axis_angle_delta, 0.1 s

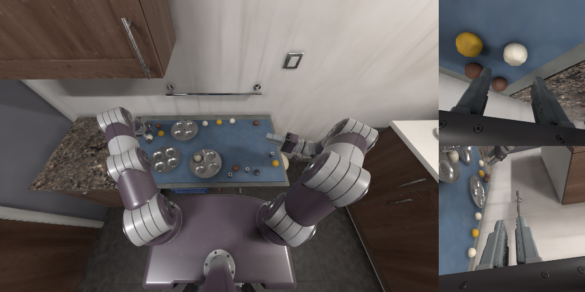R 432 -238 1152, 39 92 -7, 2 7 100, 16. L 598 480 972, 44 23 -87, -47 89 0, 56. Base. Head 0 57. Camera 13 0 1732, 54 0 -84, 0 -100 0

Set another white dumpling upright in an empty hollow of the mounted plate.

right position: 0.0 0.0 0.0
left position: 0.0 0.1 -0.1; gripper: 5.3
head: 0.2 0.0
